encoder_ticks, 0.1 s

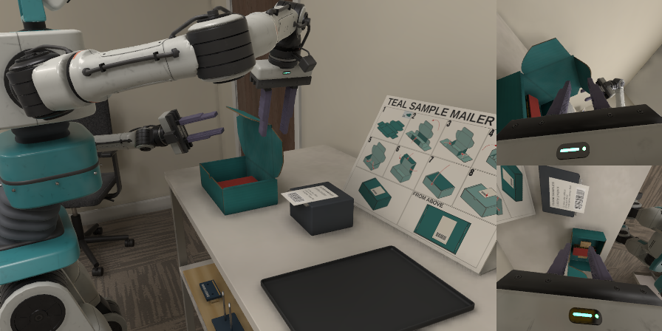R joints 103 47 -93 86 111 -84 -41, 519 -204 225, 3 31 -95, -99 16 3, 44. L joints 4 37 -28 110 -23 19 -43, 496 65 195, 62 -75 23, -31 4 95, 42. Torso joints 360. Base. Camera -4 -996 462, 47 82 -33, 86 -51 -5
3215,2587,989,3029,3312,1091,1579,44,2089,2469,1724,3305,1789,2260,1560,42,360,0,0,2048

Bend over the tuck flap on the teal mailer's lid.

3215,2587,989,3029,3312,1091,1579,44,2055,2523,1745,3350,1809,2235,1589,44,361,0,0,2048
